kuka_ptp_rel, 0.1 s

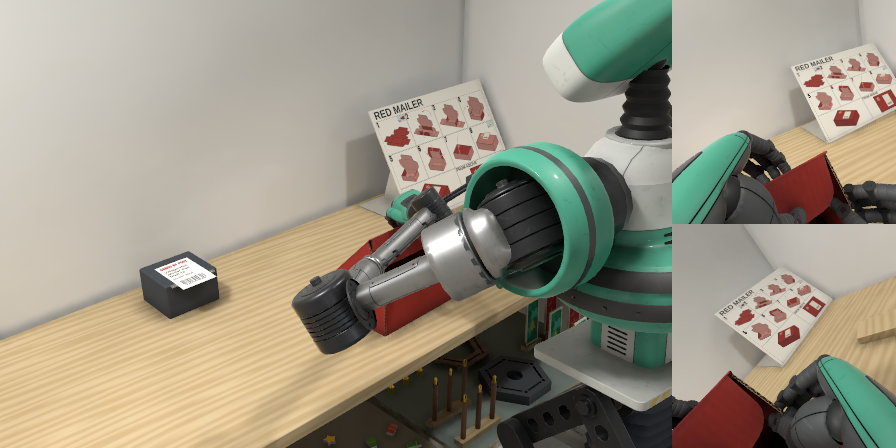R joints -10 3 -28 115 -63 -44 139, 495 -75 926, 85 45 -27, 47 -88 2, 0, tips 19 41 123, 20 54 125, 3 53 126, -11 46 120, -34 54 110. L joints 52 41 -68 119 9 -55 85, 503 -13 973, 30 -45 -84, -93 4 -36, 40, tips 18 -21 124, 21 -75 125, 4 -77 125, -12 -74 122, -28 -76 109. Torso joints 298. Base. Camera -586 912 1644, 76 -50 -42, -56 -83 -3

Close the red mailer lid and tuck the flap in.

R: SET_thumb({thumb_x 0.2, thumb_y -13.1, thumb_z 6.5})
R: SET_index({index_x -0.3, index_y 8.0, index_z 3.5})
R: SET_middle({middle_x -0.5, middle_y 3.9, middle_z 1.9})
R: SET_little({little_x 0.6, little_y 1.5, little_z 0.1})
L: PTP_REL {A1 1.17, A2 -0.41, A3 0.38, A4 -0.03, A5 3.97, A6 -2.03, A7 -0.92}
L: GRIP(58.0)
L: SET_thumb({thumb_x 0.2, thumb_y 5.7, thumb_z 0.2})
L: SET_index({index_x 0.0, index_y -4.2, index_z 0.1})
L: SET_middle({middle_x 0.0, middle_y -3.8, middle_z 0.5})
L: SET_ring({ring_x 0.0, ring_y -4.5, ring_z -0.5})
L: SET_little({little_x 0.5, little_y -2.9, little_z 0.0})
